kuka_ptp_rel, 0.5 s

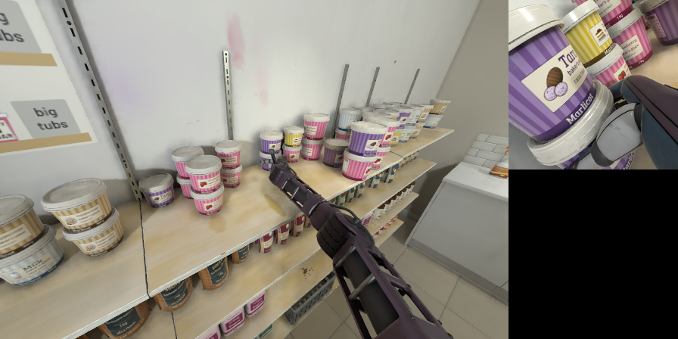R joints 74 23 -59 47 -1 -39 146, 810 -229 1365, 91 35 -24, 36 -93 0, 80, tips 12 -9 104, 17 85 105, 4 82 106, -11 80 103, -23 81 89. Torso joints 933. Base. Head -11 28. Camera 140 -21 1683, 87 -17 -47, -19 -98 0

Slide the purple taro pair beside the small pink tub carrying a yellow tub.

PTP_REL {A1 0.26, A2 -1.03, A3 0.08, A4 -1.15, A5 -0.49, A6 0.15, A7 0.16}
GRIP(64.8)
